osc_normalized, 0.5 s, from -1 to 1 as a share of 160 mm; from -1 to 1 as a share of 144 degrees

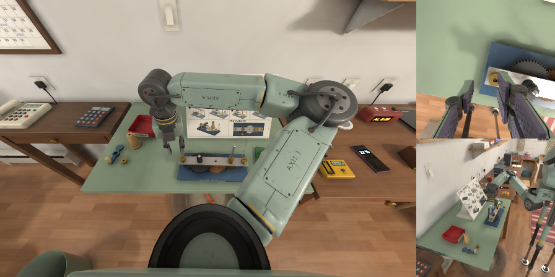R 543 128 125, 0 0 -100, 22 -98 0, 33. Base. Head 1 49. Camera 234 1 543, 66 1 -75, 1 -100 0

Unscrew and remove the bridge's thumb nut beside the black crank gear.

[-0.015, -0.100, -0.127, 0.000, -0.002, -0.060, 0.44, 0.000, 0.000, 0.000, 0.000, 0.000]
